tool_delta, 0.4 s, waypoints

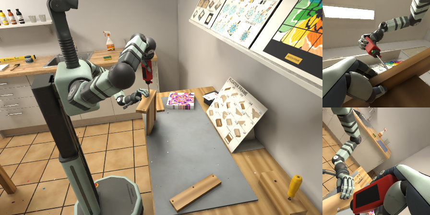R -115 389 1017, -6 99 13, -20 -14 97, 27, tips -14 17 97, 18 52 104, 5 61 105, -12 61 102. L -131 582 1061, 72 9 -69, -10 99 2, 12, tips 10 -26 104, 14 -50 105, 3 -51 105, -12 -51 102. Base. Camera 816, -3 53 85, 100 7 0

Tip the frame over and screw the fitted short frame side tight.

R450415470500499508485t528548479i499479489m499483494r503492499 L467497559469500483488t506466482i503520491m501509496r501504499 B500500500
